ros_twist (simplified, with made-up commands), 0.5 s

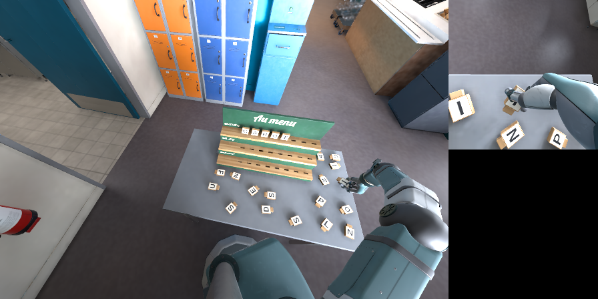R 663 283 45, -14 59 -80, 22 -77 -60, 0, tips 56 53 114, 21 42 64, 6 49 120. Base. Head 70 58. Camera -36 238 828, 18 50 -84, 94 -34 0

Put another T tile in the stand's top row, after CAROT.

twist: {linear: {x: -0.061, y: 0.095, z: 0.100}, angular: {x: 0.14, y: -0.49, z: 0.79}}
gripper: {position: 0.000}
thumb: {thumb_x: 0.000, thumb_y: 0.000, thumb_z: 0.000}
index: {index_x: 0.000, index_y: 0.000, index_z: 0.000}
middle: {middle_x: 0.000, middle_y: 0.000, middle_z: 0.000}
cmd_vel: {linear: {x: 0.000, y: 0.000}, angular: {z: 0.000}}
head: {pan: 0.00, tilt: 0.00}
